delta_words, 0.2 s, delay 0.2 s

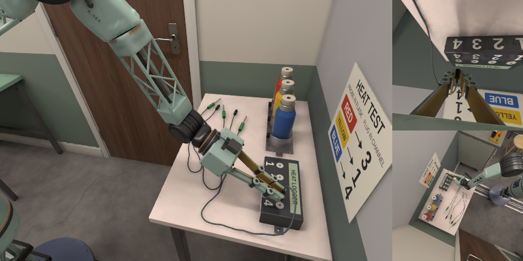R 198 607 419, 77 49 -40, 47 -1 88, 14. Camera 731, -5 64 77, 100 7 0

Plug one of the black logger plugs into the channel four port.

R right 1 down 8 near 2 tipnear 1 close 14
